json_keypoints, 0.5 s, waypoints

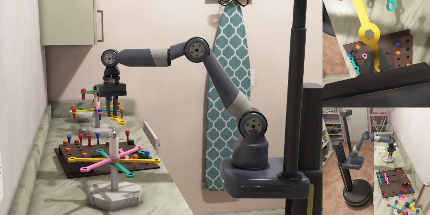R 619 -27 265, 0 0 -100, 92 40 0, 15. Base. Camera 415 1727 633, 0 -98 -19, -100 0 0
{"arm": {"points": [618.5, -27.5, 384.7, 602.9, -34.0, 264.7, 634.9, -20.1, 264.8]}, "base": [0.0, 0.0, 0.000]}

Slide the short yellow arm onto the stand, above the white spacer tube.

{"arm": {"points": [611.2, 155.8, 432.2, 602.7, 152.1, 312.1, 620.7, 161.2, 312.2]}, "base": [0.0, -0.1, 0.000]}
